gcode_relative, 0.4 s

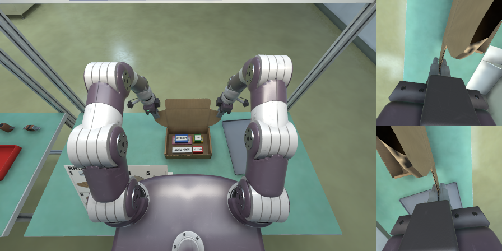R 510 -170 196, 1 16 -99, 100 -4 0, 7. L 504 173 196, 0 -16 -99, -100 -8 1, 7. Base. Head 0 58. Camera 13 0 880, 53 0 -85, 0 -100 0

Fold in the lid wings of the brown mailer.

T1 G91 G1 X-31.3 Y8.6 Z-0.1 A0.5 B-0.3 C-29.2 S6.5
T2 G91 G1 X-30.6 Y-8.9 Z-0.1 A0.2 B-0.1 C29.0 S6.6
